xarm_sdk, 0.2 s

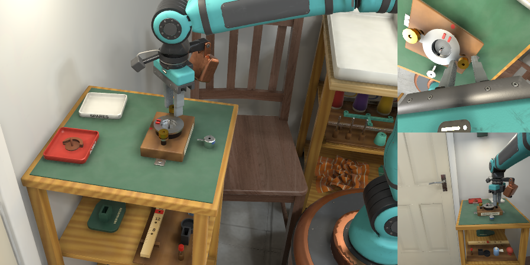R 666 -39 906, 0 0 -100, 59 -81 0, 33. Camera 592 865 1523, 1 -79 -61, -100 -4 3
arm.set_servo_cartesian([666.1, -38.7, 906.5, 180.0, 0.1, 35.9])
arm.set_gripper_position(258)

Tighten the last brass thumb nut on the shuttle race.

arm.set_servo_cartesian([666.6, -39.1, 906.3, 180.0, 0.1, 69.5])
